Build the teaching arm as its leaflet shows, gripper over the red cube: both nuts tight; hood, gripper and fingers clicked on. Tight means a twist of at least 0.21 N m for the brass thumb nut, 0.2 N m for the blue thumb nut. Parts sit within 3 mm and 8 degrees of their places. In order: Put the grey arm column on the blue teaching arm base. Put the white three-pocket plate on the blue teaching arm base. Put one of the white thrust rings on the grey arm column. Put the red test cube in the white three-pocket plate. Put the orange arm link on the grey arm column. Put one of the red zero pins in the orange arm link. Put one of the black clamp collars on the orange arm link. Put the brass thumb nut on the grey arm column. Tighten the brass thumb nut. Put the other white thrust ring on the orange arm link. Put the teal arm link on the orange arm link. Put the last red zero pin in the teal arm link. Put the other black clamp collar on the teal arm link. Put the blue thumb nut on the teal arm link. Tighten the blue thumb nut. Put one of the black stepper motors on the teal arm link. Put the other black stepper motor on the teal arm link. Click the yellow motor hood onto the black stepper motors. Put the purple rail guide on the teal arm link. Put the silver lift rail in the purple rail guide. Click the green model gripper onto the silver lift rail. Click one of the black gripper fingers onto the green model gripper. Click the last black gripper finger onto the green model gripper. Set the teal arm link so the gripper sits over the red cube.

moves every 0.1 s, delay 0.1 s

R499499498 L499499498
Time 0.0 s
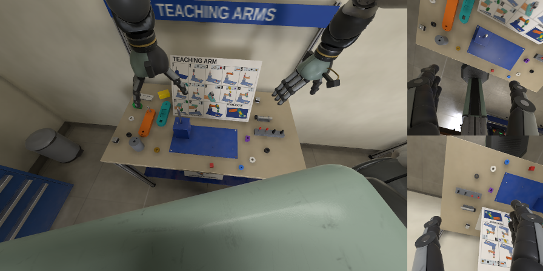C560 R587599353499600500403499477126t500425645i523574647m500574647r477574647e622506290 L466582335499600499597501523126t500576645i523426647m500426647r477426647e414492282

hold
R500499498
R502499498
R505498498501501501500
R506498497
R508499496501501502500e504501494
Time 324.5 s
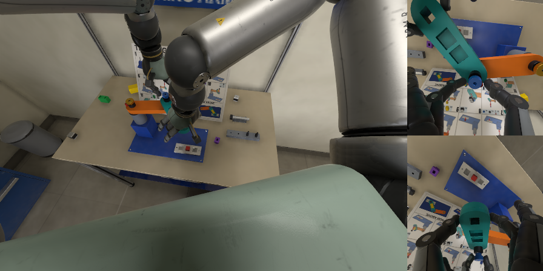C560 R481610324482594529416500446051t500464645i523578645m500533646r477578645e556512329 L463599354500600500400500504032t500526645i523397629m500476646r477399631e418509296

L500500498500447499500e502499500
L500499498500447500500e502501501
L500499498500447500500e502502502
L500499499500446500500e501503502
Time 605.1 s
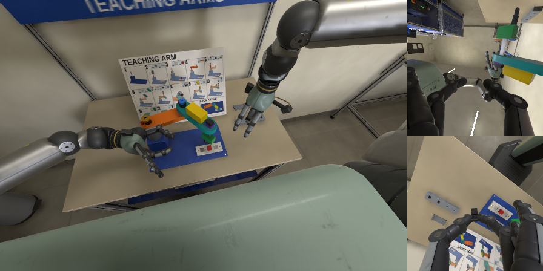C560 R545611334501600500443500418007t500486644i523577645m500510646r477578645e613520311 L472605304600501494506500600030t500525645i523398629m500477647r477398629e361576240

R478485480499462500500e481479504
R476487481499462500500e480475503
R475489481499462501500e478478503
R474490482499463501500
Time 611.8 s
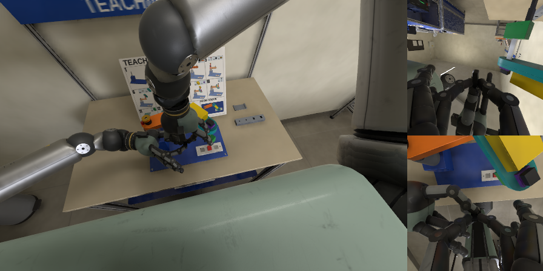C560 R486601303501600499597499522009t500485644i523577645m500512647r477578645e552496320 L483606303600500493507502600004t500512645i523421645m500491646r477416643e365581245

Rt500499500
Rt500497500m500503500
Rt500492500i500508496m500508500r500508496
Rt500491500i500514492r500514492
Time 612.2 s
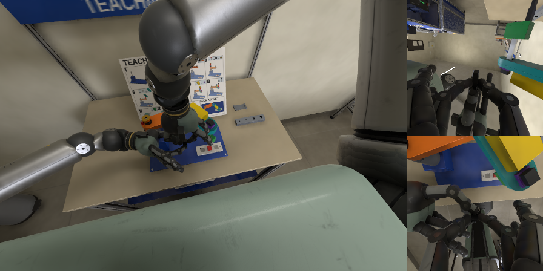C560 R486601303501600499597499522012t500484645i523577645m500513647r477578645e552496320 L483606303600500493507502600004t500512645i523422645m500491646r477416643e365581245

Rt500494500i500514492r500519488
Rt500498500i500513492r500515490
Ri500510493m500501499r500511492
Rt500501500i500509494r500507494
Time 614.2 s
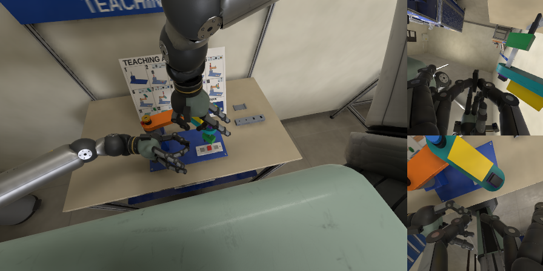C560 R493592311500600498599500489017t500482645i523603629m500516646r477602629e565495318 L486609302600500499501519598004t500512645i523422645m500491646r477416643e365584243

R519502518501528501500t500504500m500496500 L510513493472489498500
R518502515500524500500t500504500m500496500 L510514494470488497500
R515502513500519500500t500504500m500496500 L510513495470488495500
R513502512500514500500t500504500m500496500 L509513495471488494500
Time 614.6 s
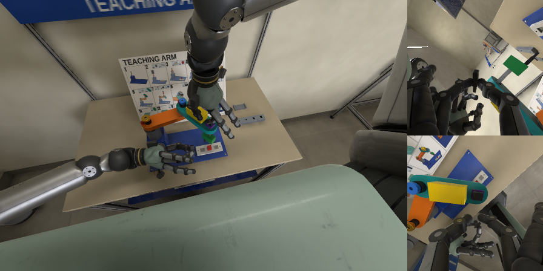C560 R501593319499600499586501449008t500486645i523603629m500512646r477602629e574498319 L489614300599500516487557581004t500512645i523422645m500491646r477417643e365587236

R510501509500510500500t500504500m500496500 L509513495471488492500
R507500505500506500500t500504500m500495500 L509512496471488491500
Rt500504500 L508512497471488490500
Rt500504500m500497500 L508512498472488489500
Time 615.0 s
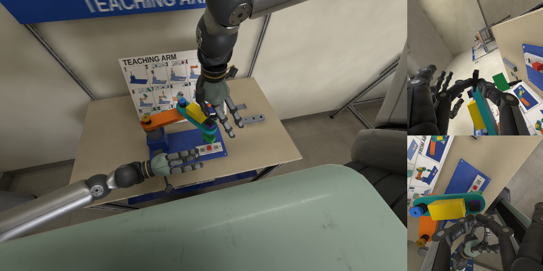C560 R505594324498600499576501435000t500490645i523603629m500507646r477602629e579500319 L493620299594499533485588545004t500512645i523422645m500491646r477417643e368593230

Rt500502499i500499501m500495498 L508512499472488487500
Rt500503499i500495504m500494498r500498502 L508512500473487486500e512518490
Ri500494505m500493497r500496503 L507512501474487485500e513518490
Ri500494505r500495504 L507512501475488483500
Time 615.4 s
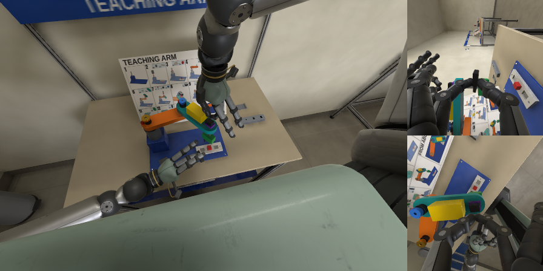C560 R505594324498600499576500435000t500491645i523601630m500506647r477602630e579500320 L496626300586500551499600502004t500512645i523422645m500491646r477417643e372601225

Ri500494505r500496503 L507512502476488482500
Ri500494504r500494504 L507512504476487481500
Ri500496502r500494504 L506512505477487481500
Ri500498501r500495504 L506512505478488479500
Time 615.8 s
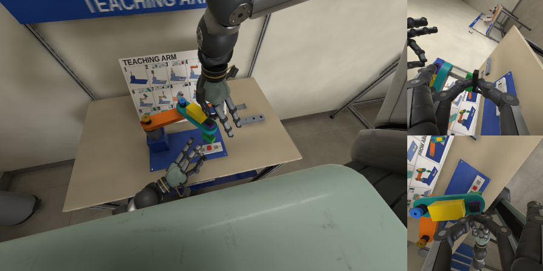C560 R505594324498600499576500435000t500491645i523594636m500505647r477596634e579500320 L499631302575499566529590468004t500512645i523422645m500491646r477417643e380610219

Ri500499501r500497502 L506511505480488478500
L507511506480487477500
Rm500495498 L507512508481487476500e530520489
L506513509482488476500e531519490
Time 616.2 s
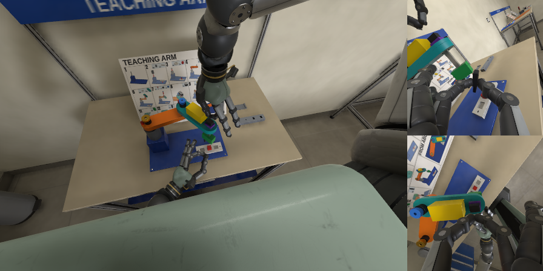C560 R505594324498600499576500435000t500491645i523592638m500505647r477591638e579500320 L501636305562499579563560451004t500512645i523422645m500491646r477417643e392619212

L506513509484488476500e533518488
L507513509486488476500
L508511511489490479500
Rm500496498 L507510513491492483500
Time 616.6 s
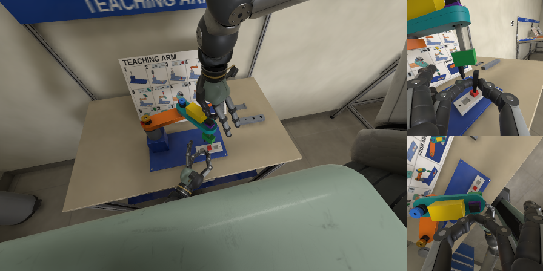C560 R505594324498600499576500435000t500491645i523591638m500505647r477591638e579500320 L503642310547500589587519454004t500512645i523422645m500491646r477417643e406627208

L508507516495495490500
Rt500502499 L509505519
L507502517
L505500511
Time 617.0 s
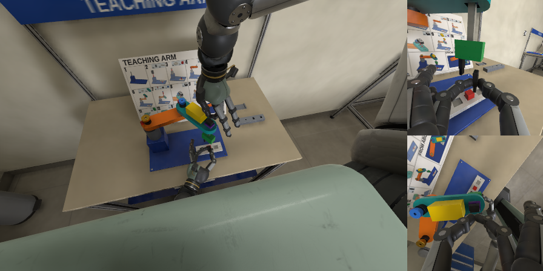C560 R505594324498600499576501435000t500491645i523591638m500506647r477591638e578500320 L506646318539500592592500461004t500512645i523422645m500491646r477417643e416632209

L503499504
hold
R500499499
hold
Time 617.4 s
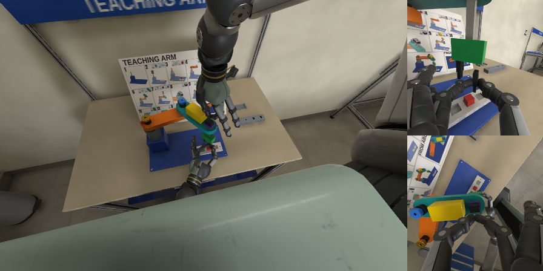C560 R505594324498600499576501435000t500491645i523591638m500506647r477591638e578500320 L508646321539500592592501461004t500512645i523422645m500491646r477417643e418633211

hold
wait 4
R499499498 L499500499
hold
Rt500502498
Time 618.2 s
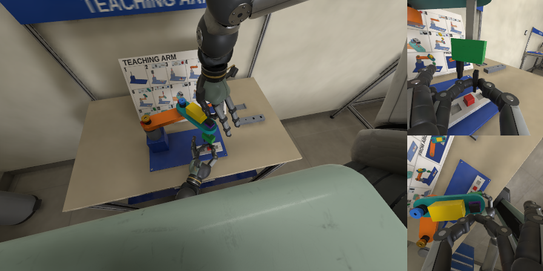C560 R505594324498600499576501435000t500491645i523591638m500506647r477591638e578500320 L507646321540500592592501460004t500512645i523422645m500491646r477417643e418633211

hold
hold
Rt500502499m500497498 L500498499498501501500
L499497499495501504500
L499495499492501507500
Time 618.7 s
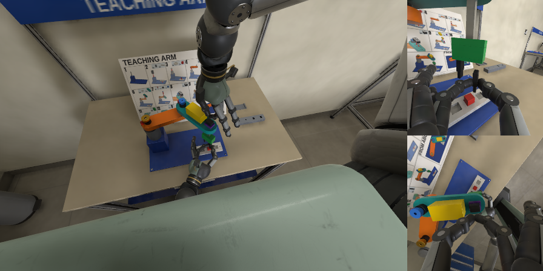C560 R505594324498600499576501435000t500491644i523591638m500505646r477591638e578500320 L507646321540502592592501460004t500512645i523422645m500491646r477417643e417632211

L499493499489502509500
L500493499487504510500
L500493498487504511500e494499512
L499494498488504510500e498500513
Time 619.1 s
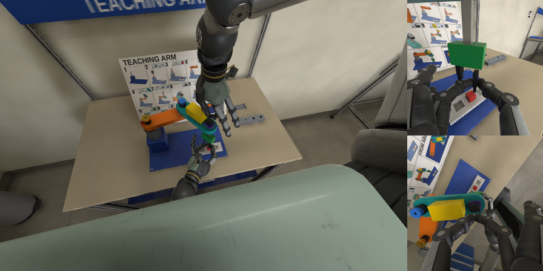C560 R505594324498600499576501435000t500491644i523591638m500506646r477591638e578500320 L507644321542521588590506456004t500512645i523422645m500491646r477417643e415632212

L500494498489503508500e501502511
L500494499492502506500e503502510
L500496498495502504500e502501507
L500496499
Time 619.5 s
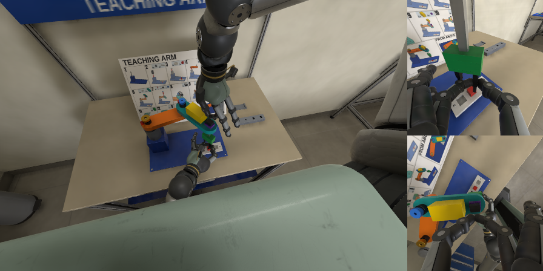C560 R505594324498600499576500435000t500491644i523591638m500506646r477591638e578500320 L507643320542540582587509451004t500512645i523422645m500491646r477417643e415632217

L500495499
R499499499 L500496499500500500500
L500496499
L499497499
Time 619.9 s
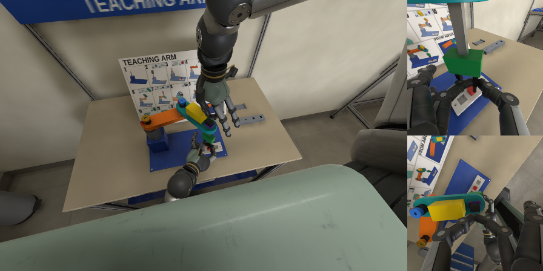C560 R505594324498600499576501435000t500491644i523591638m500506646r477591638e578500320 L507641320542542580586510450004t500512645i523422645m500491646r477417643e415632218

L499498497
L498499496
L498499497501500500500
L499500499505500497500
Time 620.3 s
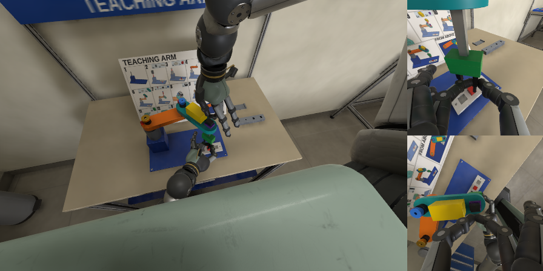C560 R505594324498600499576501435000t500491644i523591638m500506646r477591638e578500320 L506640319542542580586510450004t500512645i523422645m500491646r477417643e415632217

L501501500509500493500
L501502500511500490500
L501502501512500490500
Rm500496499 L502502501512500490500
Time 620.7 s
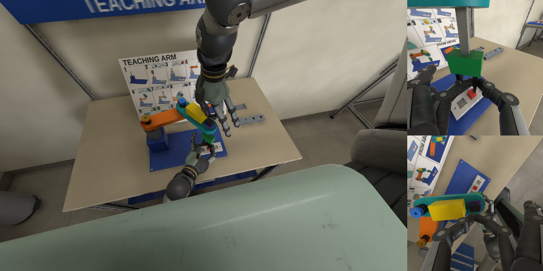C560 R505594324498600499576501435000t500491644i523591638m500506646r477591638e578500320 L507641320545529585587508451004t500512645i523422645m500491646r477417643e412631215

L502501501511500490500
L502500500507500494500
L501498500
hold
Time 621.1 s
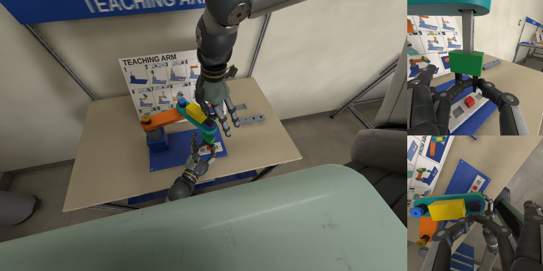C560 R505594324498600499576501435000t500491644i523591638m500505646r477591638e578500320 L507641320548510587588504452004t500512645i523422645m500491646r477417643e411630214

hold
hold
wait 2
R500505499
R501510499500499500500
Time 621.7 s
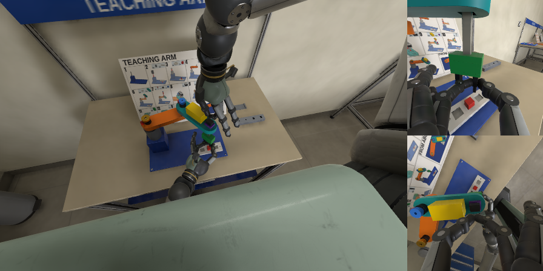C560 R505594324498600499576501435000t500491644i523591638m500505646r477591638e578500320 L507641321548510587588504452004t500512645i523422645m500491646r477417643e411630214

R501511498
R500510499500499500500
R500508499 L500499499
R500506499e496500501
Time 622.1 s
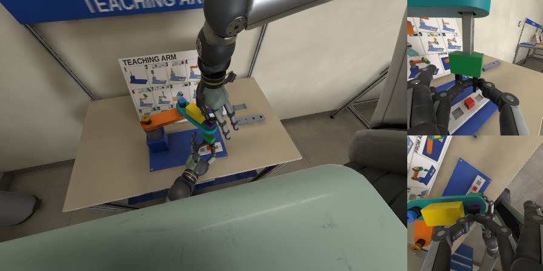C560 R505599324499600499577500436000t500491644i523591638m500505646r477591638e577503322 L507641321548510587588504452004t500512645i523422645m500491646r477417643e411630214

Re497498500
Rt500504498m500494497
Rt500508497i500498501m500488494r500498501
Rt500510496i500496502m500485492r500495503
R500501499t500513494i500495503m500481489r500495503 Lt500483492i500499500m500523488r500494496
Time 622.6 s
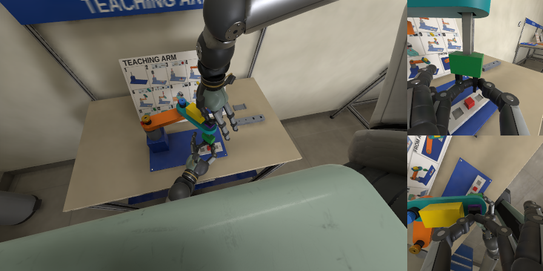C560 R505600324499600499577500436000t500491644i523591638m500505646r477590638e577503322 L507641321548510587588504452004t500512645i523422645m500491646r477417643e411630214

R501502498t500521488i500495503m500468478r500496503 Lt500475486i500497499m500536477r500493496
R501502498500500499500t500528482i500494503m500460468r500495503 L500498499t500470481i500498500m500542469r500494496
R501503498i500495503m500459468r500494503 L500497499t500470481i500501500
R500505499i500495502r500494503 L500496499i500502501
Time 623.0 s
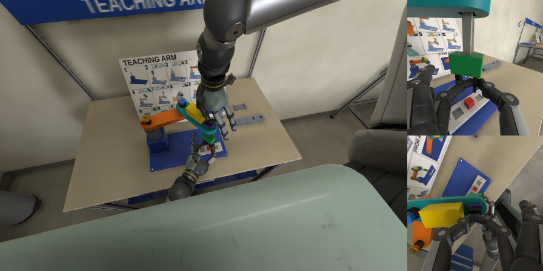C560 R505601324499600499577500436000t500493643i523585642m500504645r477585641e577503322 L507641321548510587588504452002t500511645i523420644m500491646r477412641e411630214

R501506499500500500500t500527483i500496502r500495502 L500495499m500542469r500503501
R501507499 L500494500501500499500r500504502
R501508499i500498501r500498501 L500494500i500501500r500505503
R501509499 L499493500r500506503
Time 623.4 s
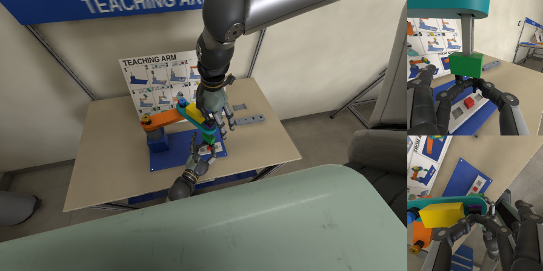C560 R505601324498600499577501436000t500494643i523579644m500504645r477579644e576503322 L507641321548510587587504452002t500511644i523422645m500491646r477414641e411630214

hold
hold
Lr500503501
hold
hold
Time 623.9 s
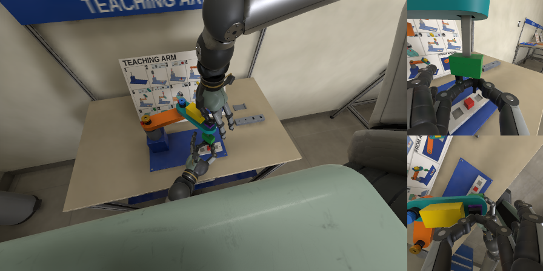C560 R504601325498600500577501436000t500494643i523578645m500504645r477578645e576503322 L507640321548510587587504452002t500511644i523423645m500491646r477421644e411630214

Rr500499500 L500495500502500498500
L500495500502500497500
L500495500502500496500
L500495501503500496500
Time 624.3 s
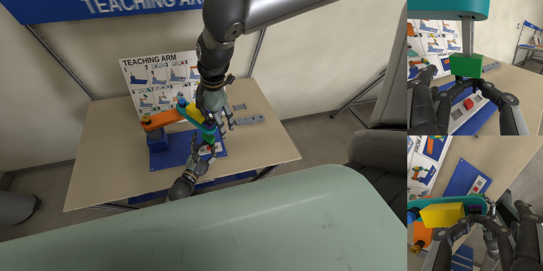C560 R504601325498600500577501436000t500494643i523578645m500504645r477577645e576503322 L508640321548508587587503452002t500511644i523423645m500491646r477422645e411630214

hold
hold
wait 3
L499495500501500498500
L500495500501500497500
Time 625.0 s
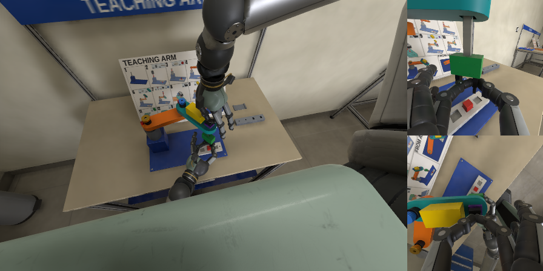C560 R504601325498600500577501436000t500494643i523578645m500504645r477577645e576503322 L508640321548505587587501451002t500511644i523423645m500491646r477422645e411631214

L500495500501500497500
L500495500502499497500
hold
L499494500501500499500
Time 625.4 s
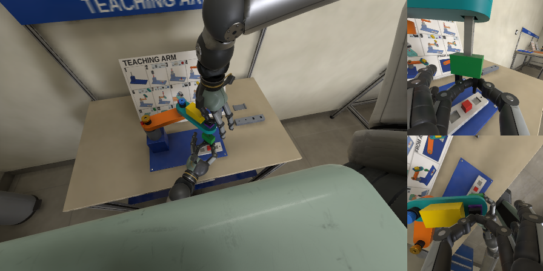C560 R504601325498600500577501436000t500494643i523578645m500504645r477577645e576503322 L508640321548503588588499452002t500511644i523423645m500491646r477422645e412631213

hold
hold
hold
R502507497 L500496500
R502506497 L500498500
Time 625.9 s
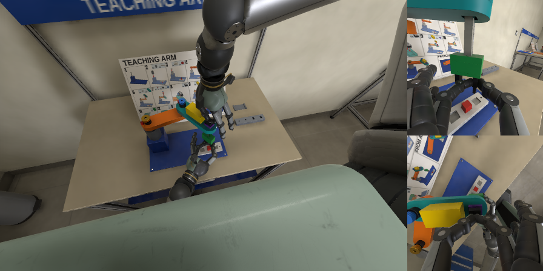C560 R504601325498600500577501436000t500494643i523578645m500504645r477577645e576503322 L508640321549502587587499452002t500511644i523423645m500491646r477422645e411631213

R502504498
R502502497 L499499499
R501501497 L500500498
R501501498 L500501498
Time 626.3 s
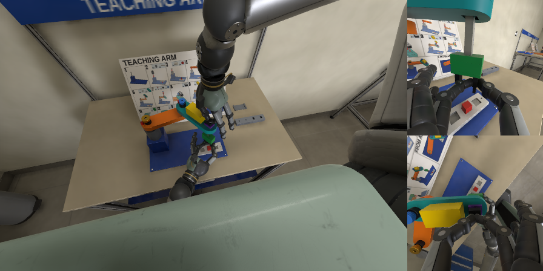C560 R505600324498600499577501436000t500494643i523578645m500504645r477577645e577503322 L508640321548501588588499452002t500511644i523423645m500491646r477422645e412631213

hold
hold
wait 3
Rt500523487i500496502m500465475r500497502 Lt500484492m500524487
R500500499t500526484i500497501m500461470r500498501 Lt500501500m500501500
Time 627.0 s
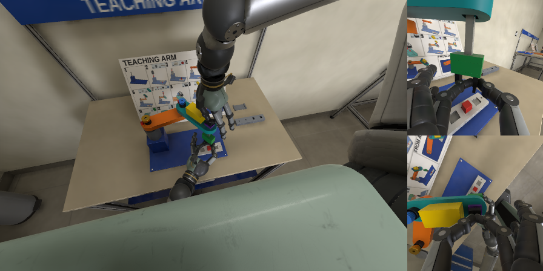C560 R505600324499600499577500436000t500494643i523578645m500504645r477577645e576503322 L508641321548502588588499452002t500511644i523423645m500491646r477422645e412631213

Rt500527483i500499500m500460468r500500501 Lm500499500
Rm500459468r500501500
Rt500526483m500460468 Lt500500499
Rt500521487i500495502m500466475r500496501 Li500498499m500500499r500498499
Rt500515491i500493503m500473483r500494502 Lt500505499i500497499m500496499r500497499
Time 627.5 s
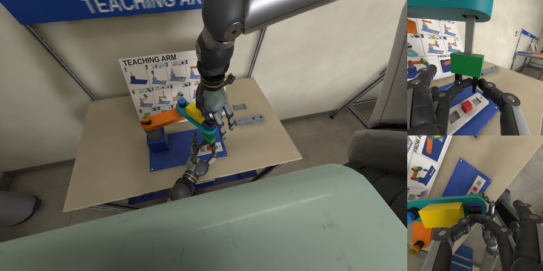C560 R505600324499600499577500436000t500494643i523576645m500504645r477577646e576503322 L508641321548501588588499452007t500513645i523423645m500488647r477422645e412631213

R500499499t500509495i500493503m500482490r500493503 L499499499t500506500i500486493m500495500r500488493
R500495499t500502498i500493502m500492496r500493503 L497499495i500483491m500495500r500484490
R500491499t500499499i500494502m500498498r500494502 L495499491t500502501i500484490m500498501r500484490e492498497
R500485498500502500500t500488502i500505498m500510502r500505498 L492499484i500489492r500487491e488495493
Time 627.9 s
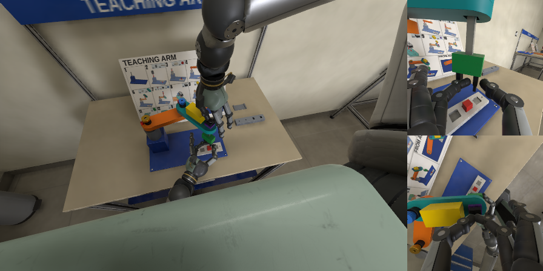C560 R505599324499600499577500436000t500492643i523568648m500505646r477569649e576503322 L507641319548502588588498452017t500518644i523408638m500484646r477409638e411630212

R500482498500504500500t500469503i500519492m500531504r500521490 L489498482e488493487
R500487499500503500500t500458501i500528486m500544502r500534481 L493498487r500495496e500495479
Rt500464500m500538500 Li500496497e513499473
Ri500513491m500522498r500517488 Li500496496e521501471
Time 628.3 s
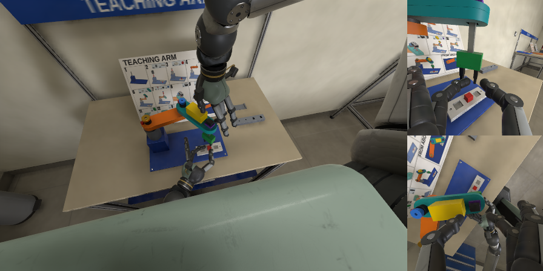C560 R505594324499600499575500433055t500463646i523588640m500536649r477592638e578500320 L504640314548502587587498452017t500518645i523402633m500484647r477398630e408628207

Rt500490498i500511492m500508498 Le524501471
Rt500497499 Li500497497e526500472
Ri500506495m500500499 Le528499474
Ri500502498 Le531498475
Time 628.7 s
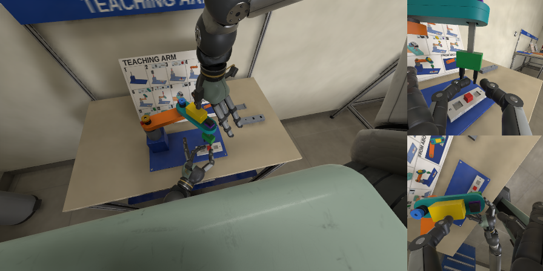C560 R505594324499600499575500433083t500449645i523601630m500550647r477601630e578500320 L504640314548502588588499452017t500518645i523398630m500484647r477397629e418628194

Rm500499500 Le533497477
Ri500504497 Le535496480
Rt500501500m500499500 Le536495482
Ri500503497 L501499499e538494485
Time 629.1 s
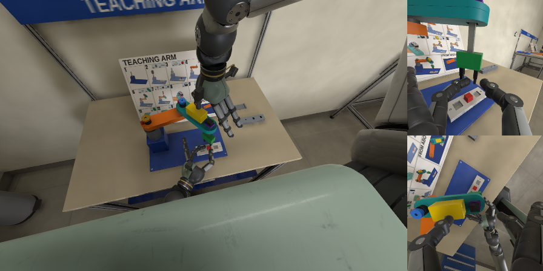C560 R505594324499600499575500433082t500449645i523601630m500549647r477601630e578500320 L503640314548502588588499452017t500518645i523398629m500484647r477398629e433627184

Ri500501499 Le540493487
Rm500499500 Le541493490
Le542492494
Le542491497
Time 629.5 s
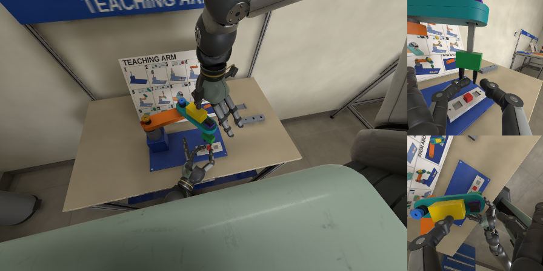C560 R505594324499600499575500433081t500450644i523603629m500548647r477601630e577500320 L504640314548502588588499452017t500518645i523398629m500484647r477398629e450623178

Le542490501
R500497498500507500500 L493496498501501505500t500503500m500497500e525492500
R500492498500516500500 L483492496502503512500t500507500m500493500e499497497
R499489499500523500500 L476487496504504519500t500510500m500490500e480503497
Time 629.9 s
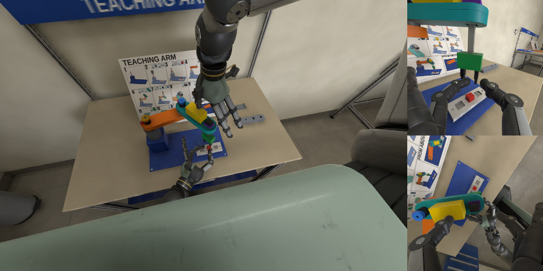C560 R505593324499600499569500428081t500450644i523603629m500548647r477601630e577500319 L501639314549504587587504451019t500519645i523398629m500483647r477398629e466619177

R498489499500526500500 L473485499506505523500t500512500m500489500e471508500
R498491499500528499500e499496497 L471483501507507526500m500491500e465512506
R498493500500529499500e496490493 L470482503507508528500
R498499501500530500500e496493496 L470482503508510529500
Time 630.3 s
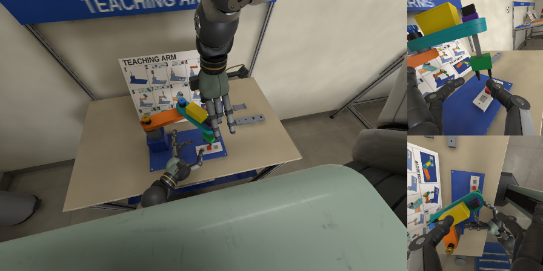C560 R505589325499600499535500406081t500450644i523603629m500548647r477601630e578499319 L490633313553515583574539446041t500530645i523398629m500471647r477398629e455622177

R498505501500532500500 L471482503508511530500
R498509502499533500500 L472483503509512530500
R498510502500535500500 L473483503510514530500
R499509502500530500500e497506505 L478485503508513526500
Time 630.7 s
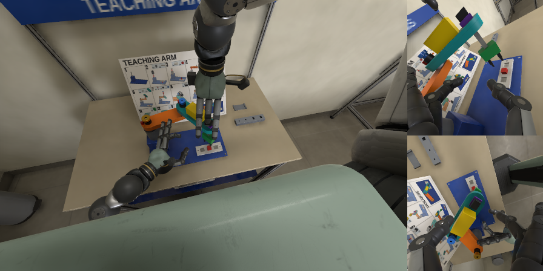C560 R504591326499600499486499401081t500450644i523603629m500548647r477601630e577499319 L477626315556530577538573443045t500532645i523398629m500469647r477398629e432627186

R499506500500522500500 L483488502506511519500
R500504499500518500500 L486490501506510516500e463497529
R500505499500515500500 L488490501506510515500e501510532
R500505500500513500500 L488491502505510515500e537523543
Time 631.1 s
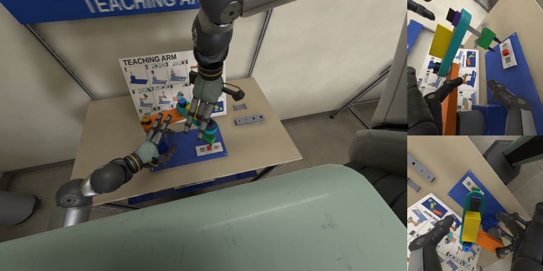C560 R503594326499600499454499411081t500450644i523603629m500548647r477601630e576501321 L470621315558541571504585448045t500532645i523398629m500469647r477398629e410627199

R500504501500512500500 L488491502505511515500e527518548
R500504501500511500500 L488492502505512516500e484501541
R499504500500510500500 L484490502506515519500e443482535
R498503499500508500500 L479487501508519522500e422464533
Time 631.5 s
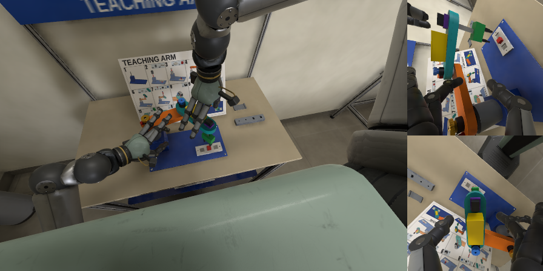C560 R503597327499600499439499421081t500450644i523603629m500548647r477601630e574503322 L463618316559549564475587457045t500532645i523398629m500469647r477398629e415632216

R499502499500505500500 L477485501510521523500e420451530
L477485502510523523500e429444526
L478485502510525522500e439438523
L479485503510525521500e451438518
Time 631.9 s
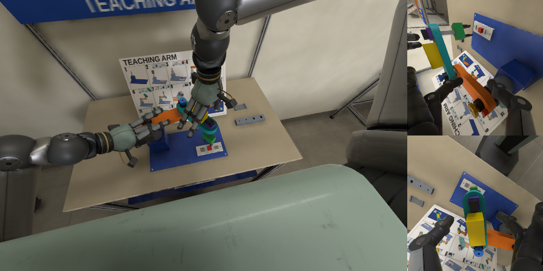C560 R503598327500600499434499425081t500450644i523603629m500548647r477601630e575504323 L454612317558562553435575484045t500532645i523398629m500469647r477398629e383613229

L478486503510526520500e461439516
L478486502509527519500e471444515
L477485502509527518500e480451515
L477485503509528517500e487457516
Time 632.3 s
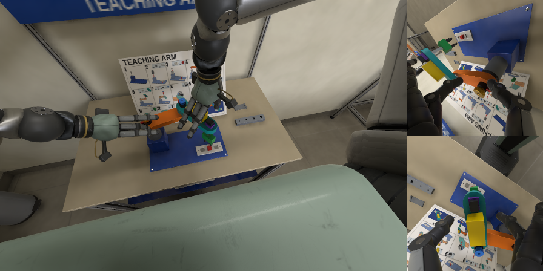C560 R503597327500600499434499425081t500450644i523603629m500548647r477601630e575503323 L444606318556573539417551524045t500532645i523398629m500469647r477398629e365586235

L478486504508529515500e492462519
L477485506508530514500e495465520
L478486508508528513500e498469521
L481487509507526511500e500468521
